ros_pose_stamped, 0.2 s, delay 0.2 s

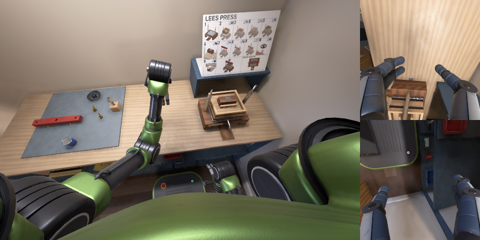R 129 -214 703, 25 0 -97, 97 0 25, 126, tips 0 -75 146, 12 74 147, -12 74 147. L 549 5 1003, 0 0 -100, 100 0 0, 62, tips 0 40 146, 12 -39 146, -12 -39 147. Base. Head -9 60. Camera 97 -11 1526, 49 -7 -87, -15 -99 0
right_pose: {position: {x: 0.1294, y: -0.2136, z: 0.7033}, orientation: {x: 0.701, y: 0.703, z: 0.089, w: 0.087}}
right_gripper: {position: 0.1261}
right_thumb: {thumb_x: 0.0000, thumb_y: -0.0749, thumb_z: 0.1456}
right_index: {index_x: 0.0115, index_y: 0.0737, index_z: 0.1467}
right_middle: {middle_x: -0.0115, middle_y: 0.0737, middle_z: 0.1467}
left_pose: {position: {x: 0.5490, y: 0.0052, z: 1.0028}, orientation: {x: 0.707, y: 0.707, z: -0.001, w: 0.001}}
left_gripper: {position: 0.0617}
left_thumb: {thumb_x: 0.0000, thumb_y: 0.0400, thumb_z: 0.1456}
left_index: {index_x: 0.0115, index_y: -0.0389, index_z: 0.1463}
left_middle: {middle_x: -0.0115, middle_y: -0.0388, middle_z: 0.1466}
base: {forward: 0.0000, left: 0.0000, turn_left: 0.000}
head: {pan: -0.149, tilt: 1.049}

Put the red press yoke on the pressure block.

right_pose: {position: {x: 0.1293, y: -0.2146, z: 0.7031}, orientation: {x: 0.701, y: 0.703, z: 0.089, w: 0.087}}
right_thumb: {thumb_x: 0.0000, thumb_y: -0.0748, thumb_z: 0.1456}
right_index: {index_x: 0.0115, index_y: 0.0736, index_z: 0.1468}
right_middle: {middle_x: -0.0115, middle_y: 0.0736, middle_z: 0.1468}
left_pose: {position: {x: 0.5489, y: 0.0039, z: 1.0031}, orientation: {x: 0.707, y: 0.707, z: 0.000, w: 0.001}}
left_gripper: {position: 0.0627}
left_thumb: {thumb_x: 0.0000, thumb_y: 0.0406, thumb_z: 0.1455}
left_index: {index_x: 0.0115, index_y: -0.0393, index_z: 0.1463}
left_middle: {middle_x: -0.0115, middle_y: -0.0394, middle_z: 0.1466}
base: {forward: 0.0000, left: 0.0147, turn_left: 0.000}
